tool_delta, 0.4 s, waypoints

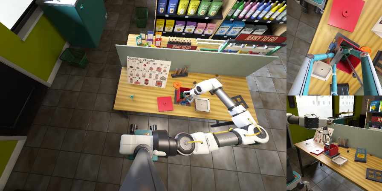R 418 966 339, 2 100 5, 16 -6 99, 32, tips 0 -6 198, 27 16 199, -27 15 199. Base. Camera 1126, -1 93 36, 100 1 0

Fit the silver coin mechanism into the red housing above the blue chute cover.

R500498532499500500485t500518493i462482486m537483486 B500500500
